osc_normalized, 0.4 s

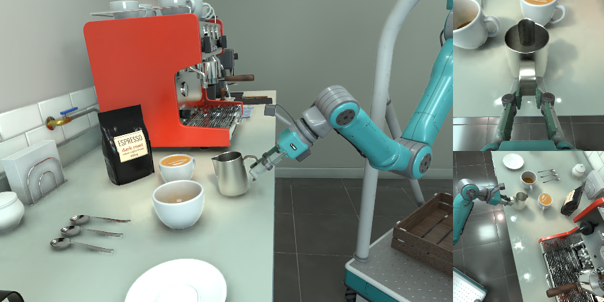R 1028 -161 62, 55 -54 -64, -70 -72 0, 19. Camera 1482 363 373, -54 -77 -35, -81 59 -6

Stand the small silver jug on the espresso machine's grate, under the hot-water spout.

[-0.022, 0.023, 0.448, 0.000, 0.000, 0.000, 1.00]
